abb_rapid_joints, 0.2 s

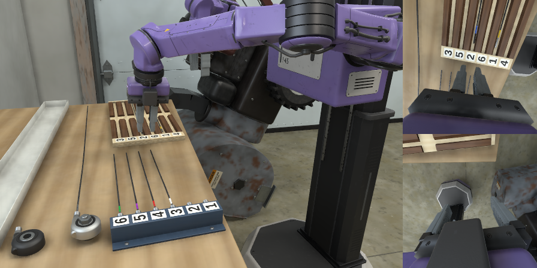R joints 164 83 31 141 67 115 -164, 326 -278 126, 0 0 -100, 0 -100 0, 94. L joints 104 16 69 73 -45 -80 158, 585 15 59, 6 -19 -98, -99 10 -8, 20. Torso joints 646. Camera 751 815 367, -34 -86 -38, -93 37 0
T_ROB_R: MoveAbsJ [163.9,83.2,31.1,141.0,67.4,115.4,-164.0], vmax, fine, tool0;
T_ROB_R: g_MoveTo 94.0;
T_ROB_L: MoveAbsJ [104.1,16.0,69.4,73.2,-45.4,-80.2,158.4], vmax, fine, tool0;
T_ROB_L: g_MoveTo 20.2;
Set_torso [646.3];

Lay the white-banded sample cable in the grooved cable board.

T_ROB_R: MoveAbsJ [163.8,83.2,31.1,141.1,67.3,115.4,-163.9], vmax, fine, tool0;
T_ROB_L: MoveAbsJ [104.1,24.7,69.1,75.2,-43.2,-85.2,153.7], vmax, fine, tool0;
